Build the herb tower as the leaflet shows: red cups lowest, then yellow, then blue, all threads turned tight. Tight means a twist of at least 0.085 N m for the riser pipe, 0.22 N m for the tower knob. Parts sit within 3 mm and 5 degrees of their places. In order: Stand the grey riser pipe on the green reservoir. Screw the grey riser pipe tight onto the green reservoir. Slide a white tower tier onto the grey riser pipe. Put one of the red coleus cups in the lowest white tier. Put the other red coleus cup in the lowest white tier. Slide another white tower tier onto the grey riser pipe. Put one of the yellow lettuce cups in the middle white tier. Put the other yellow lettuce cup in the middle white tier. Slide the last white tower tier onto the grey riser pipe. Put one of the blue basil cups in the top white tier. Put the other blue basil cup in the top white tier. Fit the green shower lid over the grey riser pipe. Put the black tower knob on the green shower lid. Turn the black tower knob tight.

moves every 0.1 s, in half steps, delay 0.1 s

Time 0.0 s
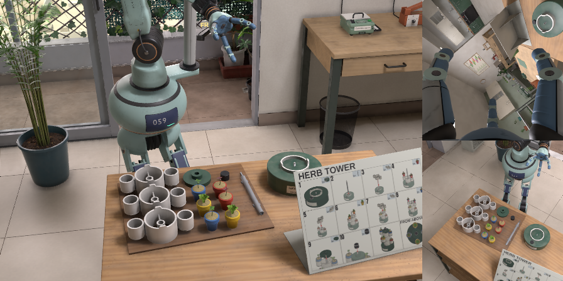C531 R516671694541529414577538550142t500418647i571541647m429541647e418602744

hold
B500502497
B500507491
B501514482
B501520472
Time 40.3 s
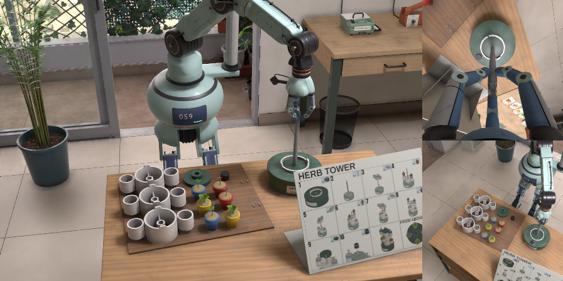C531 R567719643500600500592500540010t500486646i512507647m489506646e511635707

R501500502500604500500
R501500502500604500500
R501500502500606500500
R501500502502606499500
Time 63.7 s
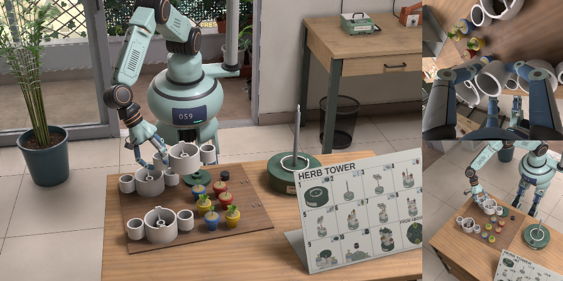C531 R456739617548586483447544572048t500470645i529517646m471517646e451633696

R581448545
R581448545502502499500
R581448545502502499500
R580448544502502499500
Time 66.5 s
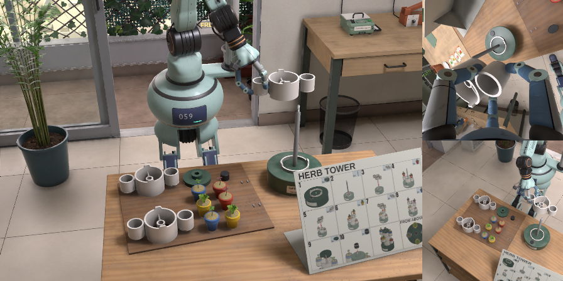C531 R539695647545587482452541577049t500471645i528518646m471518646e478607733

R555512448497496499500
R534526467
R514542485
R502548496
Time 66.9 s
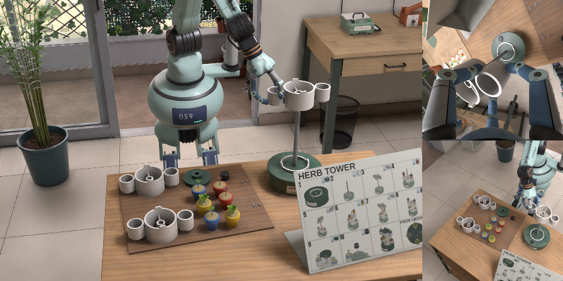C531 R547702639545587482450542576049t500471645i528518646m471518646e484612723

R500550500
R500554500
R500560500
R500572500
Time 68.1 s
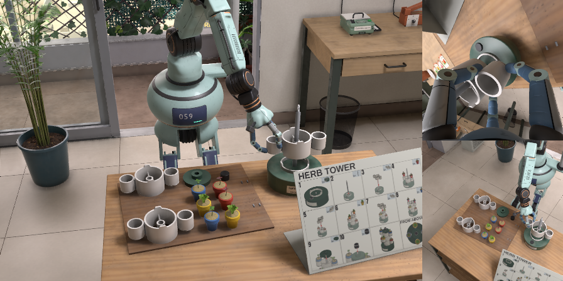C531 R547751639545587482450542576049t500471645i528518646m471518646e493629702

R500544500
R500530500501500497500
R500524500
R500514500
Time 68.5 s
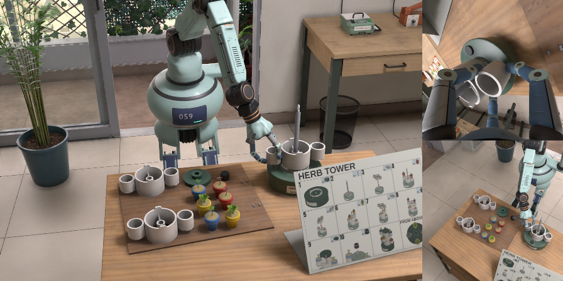C531 R547758639546587482450542576049t500471645i528518646m471518646e495634698

hold
hold
hold
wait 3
R500504500t500508497i483494494m517493494
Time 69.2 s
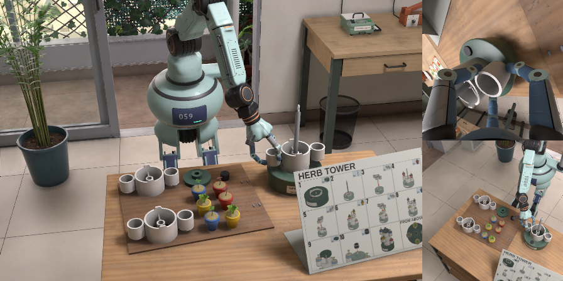C531 R547758639546587482451542576048t500471645i528518646m471518646e495634698

Rt500501500i499500500m501500500
Rt500498500i502501500m498501500
Rt500496500i504502500m497502500
Rt500488500i509505500m492505500
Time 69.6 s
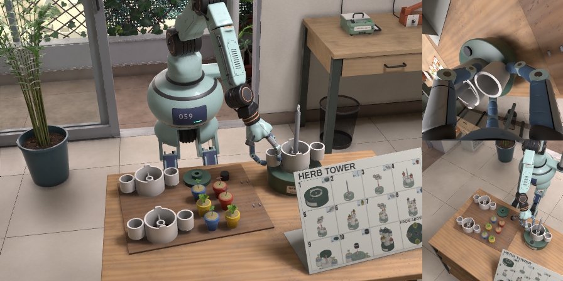C531 R547758639546587482451542576054t500468646i530519646m468519646e495634698

R500500500498500501500t500486500i511505500m491505500
R500498500t500490500i506503500m495502500
hold
Rt500500501i500499501
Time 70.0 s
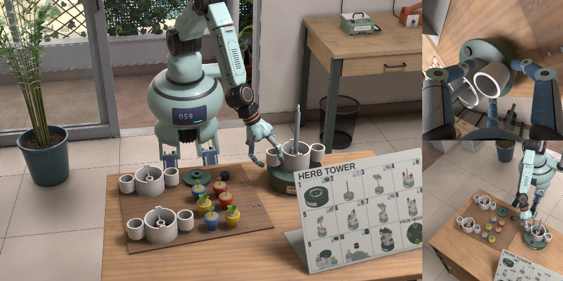C531 R547758639546587481450542576074t500456647i539522647m461523646e495634698

Rt500500501
R500490500
R498472501
R491452501501498502500
R482434497499496503500
R462448485500490507500
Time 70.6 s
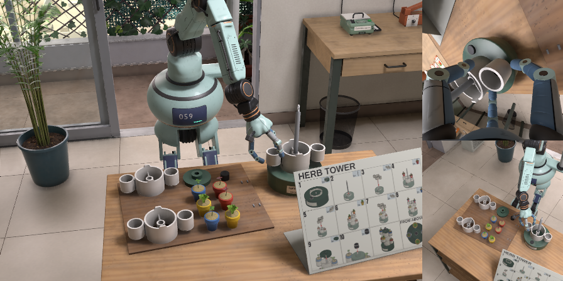C531 R545751639545587482449542575074t500455647i539522647m461523646e492628703

R435486471497480515500
R419518459498474520500
R411528454497470523500
R411528457498470524500
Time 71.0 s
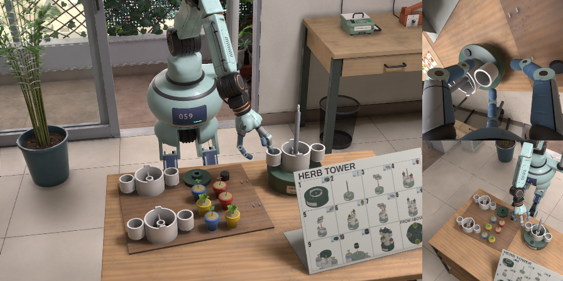C531 R528749631536592487431536563074t500455647i539522647m461523646e486630699

R412526459499470526500
R416524458499470526500
R422524460499472526500
R435522468499478522500
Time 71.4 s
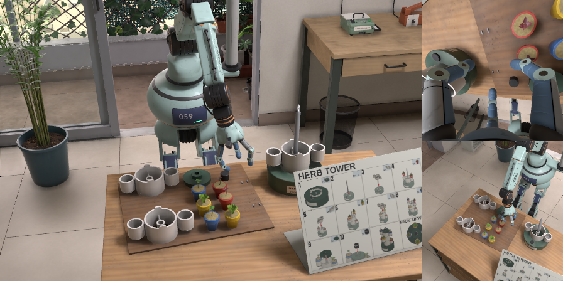C531 R511754624523597493415523548074t500455647i539522647m461523646e483637692

R453516479498484517500
R472508488499490510500
R489502493
R498500497
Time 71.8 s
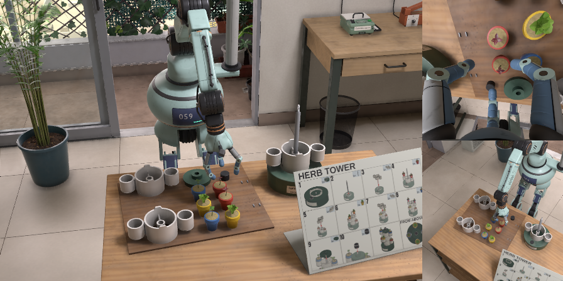C531 R502757620513599494409515538074t500455647i539522647m461523646e481640689

hold
hold
hold
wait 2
R501518502501500502500
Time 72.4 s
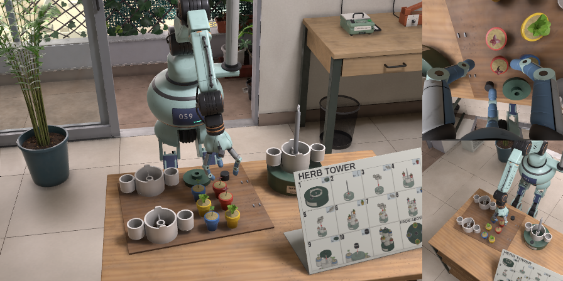C531 R502757619513599494409515538074t500455647i539522647m461523646e481640689

R503538501
R503550498
R502552499
R502546499
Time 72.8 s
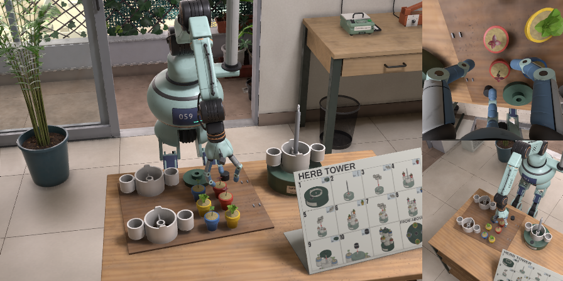C531 R503767620513599495409514538074t500455647i539522647m461523646e483646686

R502536499
R502522499
hold
hold
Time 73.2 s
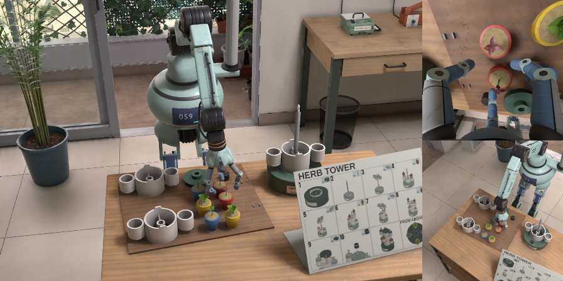C531 R503772619513599495409514538074t500455647i539522647m461523646e483649684

hold
Ri497499501m502499501
hold
Ri497499501m502499501
Ri496498500m502499501
Ri496498500m503498501
Ri496497500m503498501
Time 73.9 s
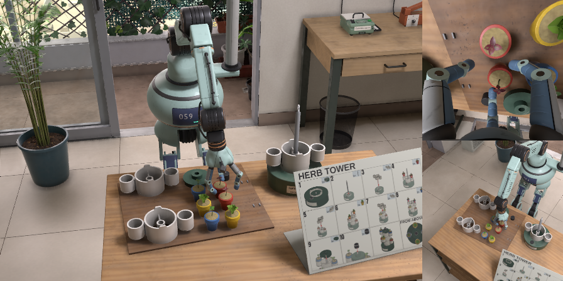C531 R503772619513599495409514538068t500455647i534520648m464521648e483649684

Ri496498500m504498500
Ri496498500m504498500
Ri496498500m504497500
Ri496498500m504498500
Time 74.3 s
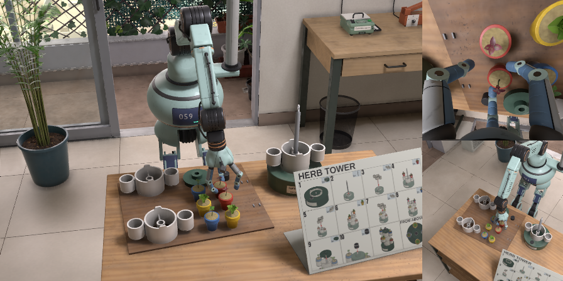C531 R503772619513599495409514538062t500455647i530517648m468519648e483649684

Ri496497500m504498500
Rm505498500
R500498500i496498500
R500484500
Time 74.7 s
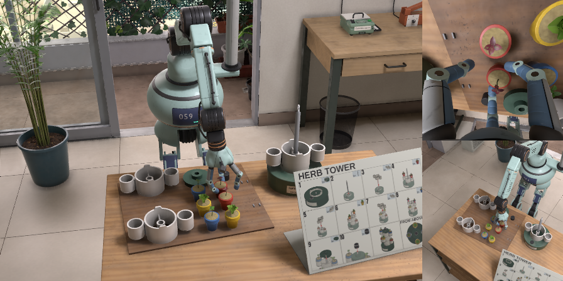C531 R503772619513599495409514538060t500455647i529515649m469517649e483649684

R500468500i495500499
R500450500
R500440500
R500446500
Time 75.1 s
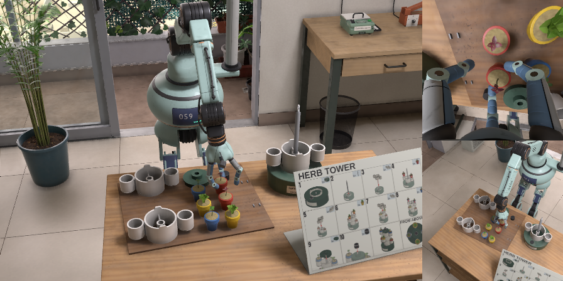C531 R503764619513599495409514538060t500455647i529516649m469517649e482643688

R501462502
R500482500
R500494500
hold
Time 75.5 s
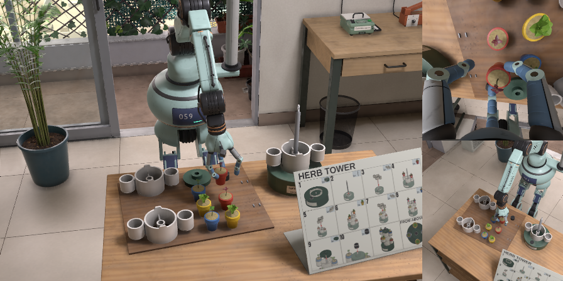C531 R503757619513599495409514538060t500455647i529516649m469517649e482640689

hold
R519494501500496500500
R539488500500492500500
R563480501500488500500
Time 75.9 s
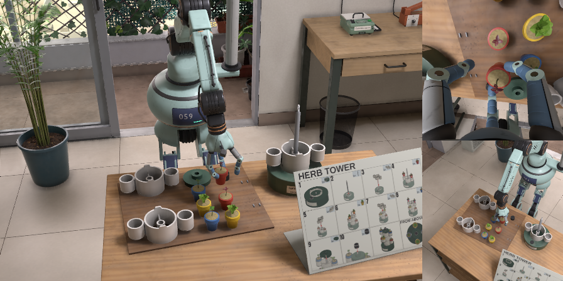C531 R506756620513599495408514536060t500455647i529516649m468517649e484640690

R582474502500486500500
R594470503500484500500
R599468503500484500500
R599468503500482500500
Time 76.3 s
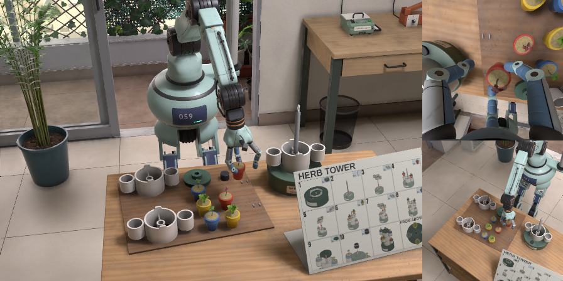C531 R526749620513599496404513525060t500455647i529516649m468517649e492641691

R599468503499482498500
R600468502499482498500
R599468501500482500500
R598470501500482500500
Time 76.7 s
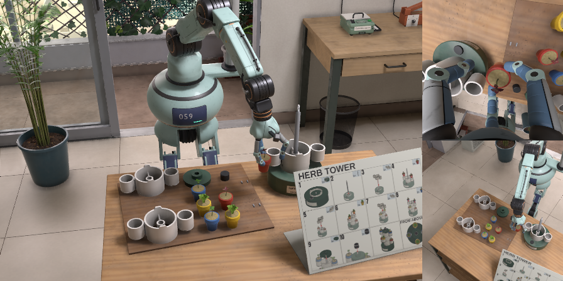C531 R545743620513599498402513513060t500455647i529516649m468517649e502646692

R598470501499482498500
R599468503501482497500
R598470506502482499500
R598472513500482500500
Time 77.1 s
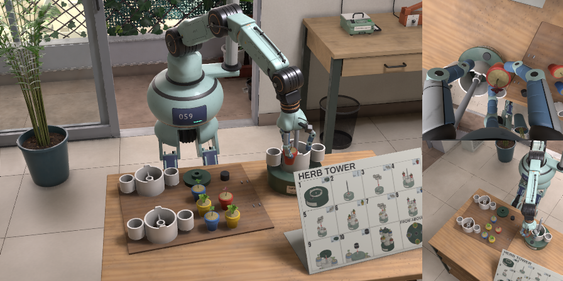C531 R569735621514599500401514498060t500455647i529516649m468517649e513657692

R596478526500480500500
R582488550499476498500
R563500570499476498500
R538506582499478498500
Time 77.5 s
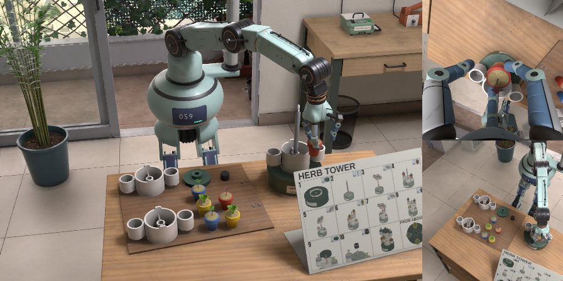C531 R586733629513599502402513483060t500455647i529516649m468517649e523662696

R517516582500482500500
R502514564500486500500
R498512540502492499500
R498506520
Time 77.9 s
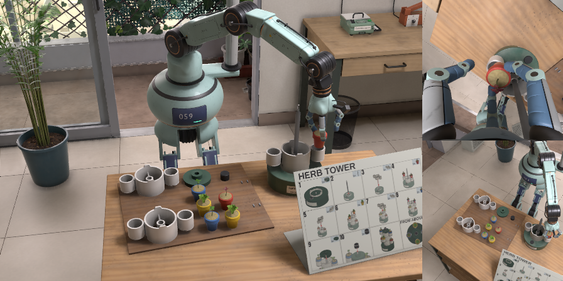C531 R589736645513599503405514471060t500455647i529516649m468517649e522650702

R500502507
R501500502
hold
hold
hold
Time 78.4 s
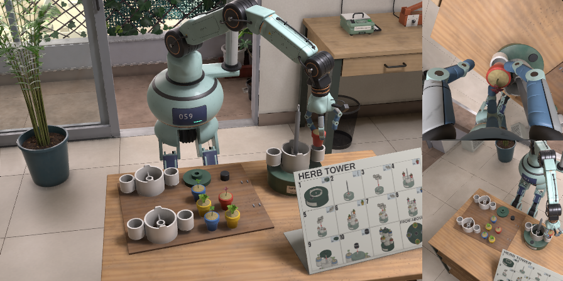C531 R589736646513599504405514471060t500455647i529516649m468517649e522649703

hold
R499516498
R501534497
R502544499
R502544499
R500536500
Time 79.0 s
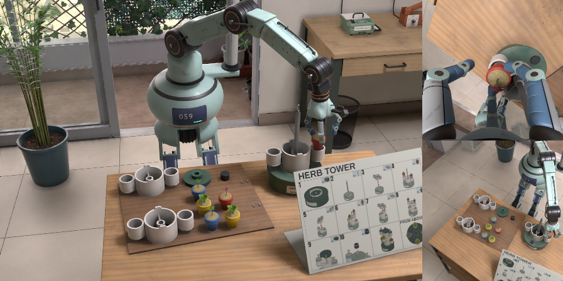C531 R590744646513599504405514471060t500455647i529516649m468517649e523653701

R500526500
hold
R500504500
hold
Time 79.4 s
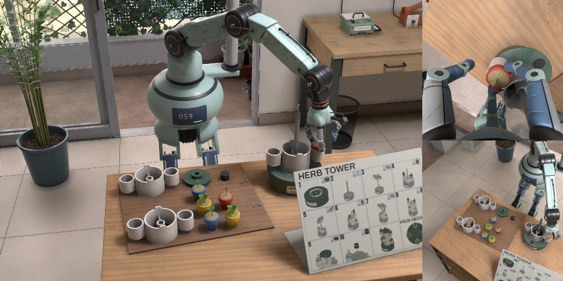C531 R590748646513599504405514471060t500455647i529516649m468517649e524655701

hold
R500500500
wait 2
Ri498500500m502500500
Ri499500500m501500500
Rt500498500i502501500m498501500
R499496498t500495500i504502500m496502500
R497480499t500493500i511507499m489507499
R498460497t500498500i510507498m492506498
